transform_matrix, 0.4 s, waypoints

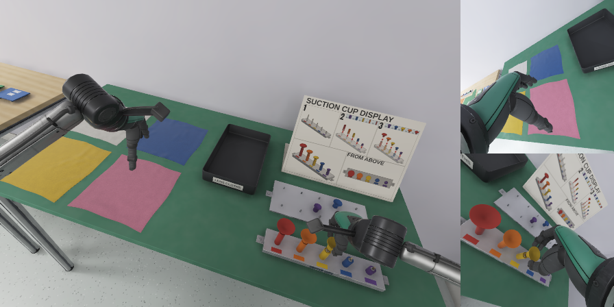R 446 -319 104, -6 -13 -99, 95 -32 -1, 31, tips 16 23 125, 24 69 126, 6 69 125, -10 41 63, -22 40 57. L 622 192 228, 0 0 -100, -100 -1 0, 96, tips 15 12 123, 21 -106 124, 4 -106 125, -13 -107 122, -28 -104 102. Base. Camera 191 21 619, 74 -11 -67, -4 -99 11
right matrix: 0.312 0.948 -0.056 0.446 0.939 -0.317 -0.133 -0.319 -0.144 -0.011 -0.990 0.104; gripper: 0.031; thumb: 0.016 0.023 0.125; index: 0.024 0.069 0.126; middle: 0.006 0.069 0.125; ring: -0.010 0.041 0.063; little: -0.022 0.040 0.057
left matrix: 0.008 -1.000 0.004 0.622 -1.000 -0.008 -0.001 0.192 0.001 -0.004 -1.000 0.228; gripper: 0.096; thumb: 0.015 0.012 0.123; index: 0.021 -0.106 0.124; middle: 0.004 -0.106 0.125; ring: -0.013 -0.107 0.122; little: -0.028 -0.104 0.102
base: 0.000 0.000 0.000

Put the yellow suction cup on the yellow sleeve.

right matrix: 0.307 0.947 -0.092 0.446 0.937 -0.317 -0.145 -0.321 -0.166 -0.042 -0.985 0.097; gripper: 0.016; thumb: 0.016 0.026 0.125; index: 0.023 0.068 0.125; middle: 0.006 0.067 0.125; little: -0.021 0.040 0.057
left matrix: 0.000 -1.000 -0.001 0.623 -1.000 0.000 0.000 0.193 0.000 0.001 -1.000 0.228
